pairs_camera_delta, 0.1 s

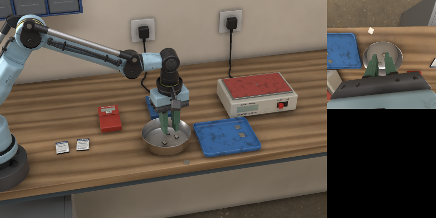R 18 50 1321, 1 82 57, -93 21 -29, 22. Camera 883, -2 -82 -57

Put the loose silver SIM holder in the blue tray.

position x=+10 y=+8 z=-11 rotation rx=+0.1 ry=+7.5 rz=+5.0 grip=+3
